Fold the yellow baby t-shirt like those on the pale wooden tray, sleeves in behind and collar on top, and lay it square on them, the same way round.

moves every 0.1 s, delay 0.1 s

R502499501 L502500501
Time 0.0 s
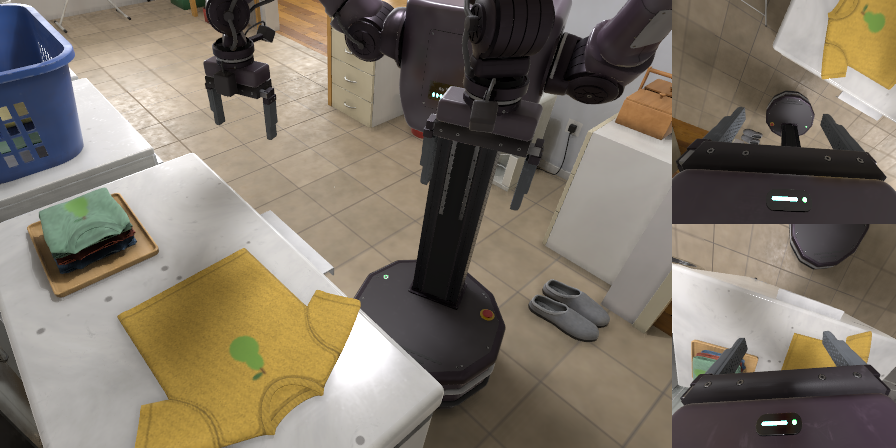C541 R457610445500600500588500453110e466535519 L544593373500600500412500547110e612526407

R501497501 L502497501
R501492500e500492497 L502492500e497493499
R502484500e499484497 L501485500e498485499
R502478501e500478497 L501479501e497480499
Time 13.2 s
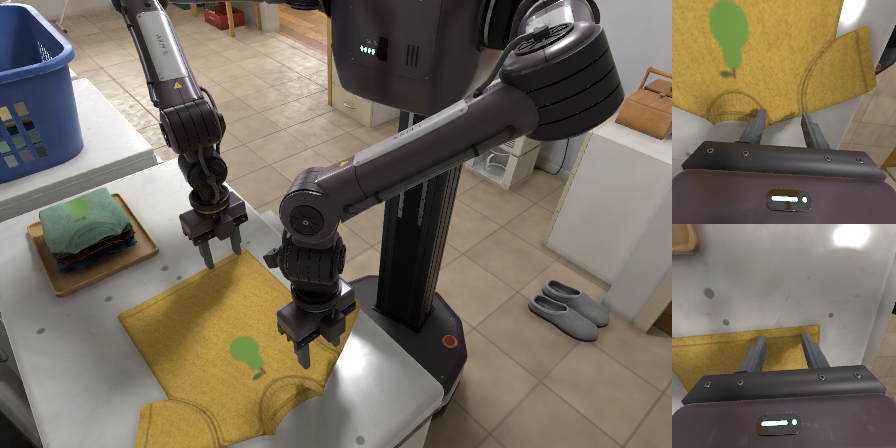C541 R444663409500600500576500565050e417550464 L493660354500600500575500566050e555547358

R501504500e500509499 L501512500
R501503501e500510500 L501507501
Re500507500 L501504501
R501500501
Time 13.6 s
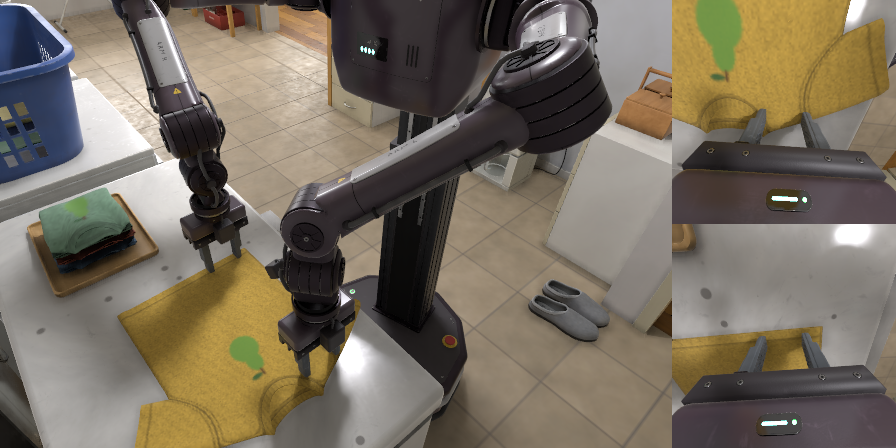C541 R444665409500600500576500565050e416553464 L493665353501600500576499565050e554551358

hold
hold
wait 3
L502498501
hold
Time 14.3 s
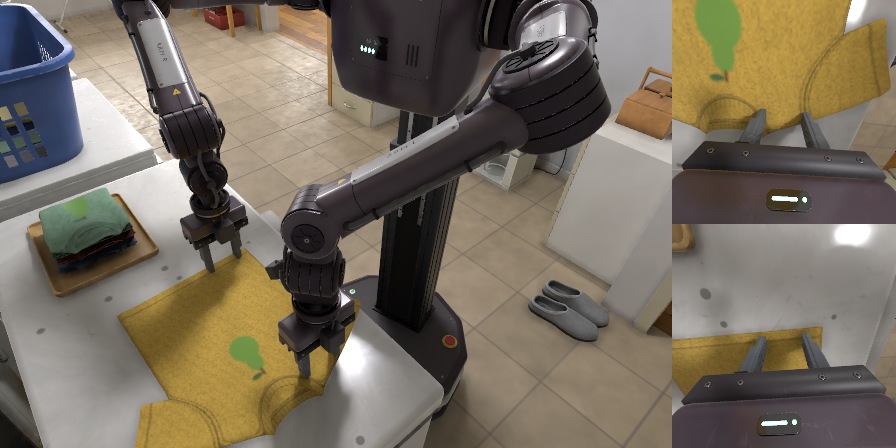C541 R444665409500600500576500565050e416554465 L493665353500600500576500565050e554551358

hold
hold
R501500501 L500501501
R501502501 L500503501
R501503501 L500503501
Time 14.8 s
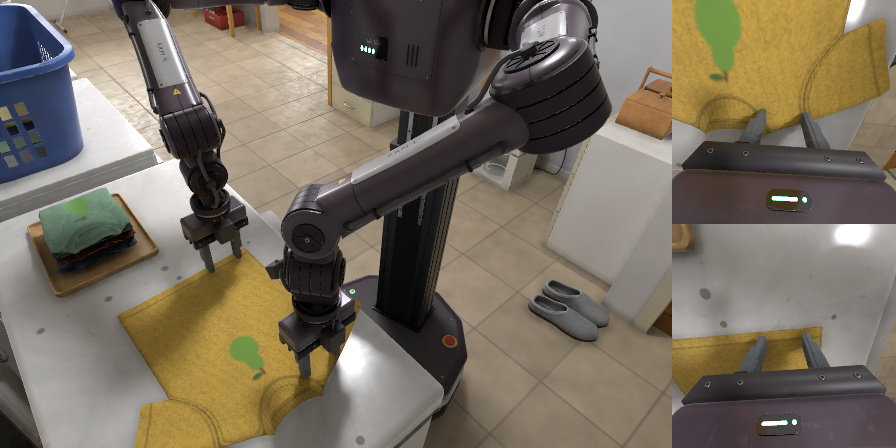C541 R444665409500600500576500565050e416554465 L493665354500600500576500565050e553551358

R501502501 L501502501
R501502501 L502502501
R501502501 L502502501
L501502501
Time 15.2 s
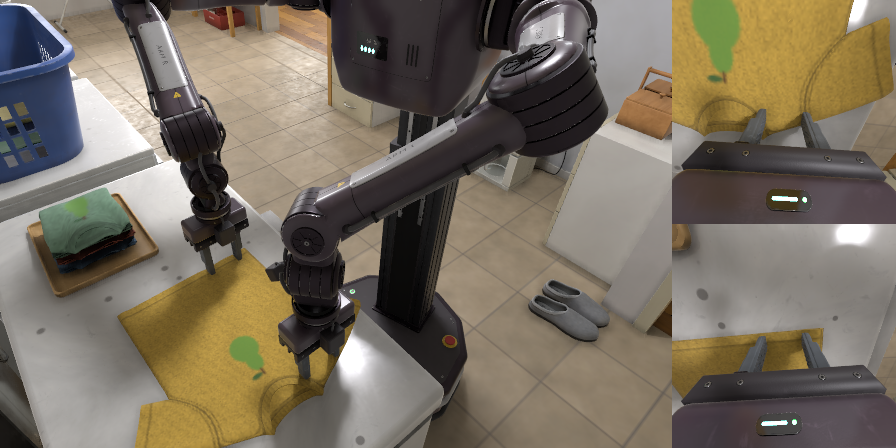C541 R444666409500600499576500565050e416554464 L493666354500600500576500565050e553552358

R501502501
hold
hold
R501501501500500500495 L502502501500501500495
L502501501
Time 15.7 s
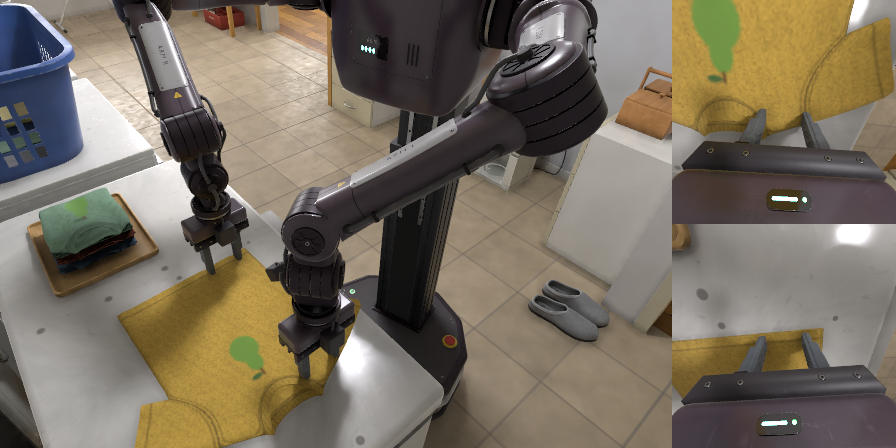C541 R444666409500600500576500565050e417555464 L493666354500600500576500565050e553552358

L501501501500500500495
hold
hold
hold
